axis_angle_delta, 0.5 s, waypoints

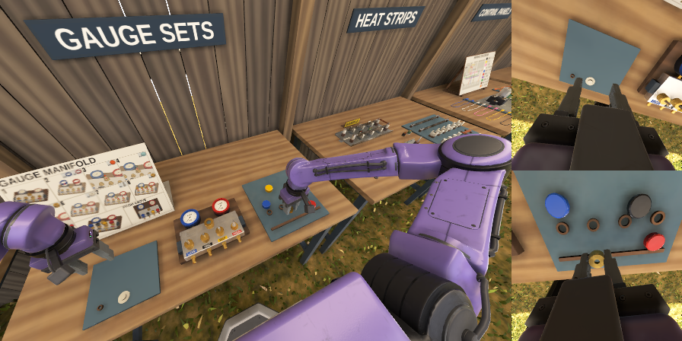R 398 -298 61, 1 0 -100, 11 -99 0, 26. L 427 305 143, 0 0 -100, 19 -98 0, 50. Base. Camera 124 -33 644, 64 -28 -72, -40 -92 0

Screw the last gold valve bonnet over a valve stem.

right position: 1.1 10.6 5.6; rotation: -0.01 0.02 1.00 15.8; gripper: 0.0
left position: 0.0 0.0 0.0
base: 0.0 0.0 0.0
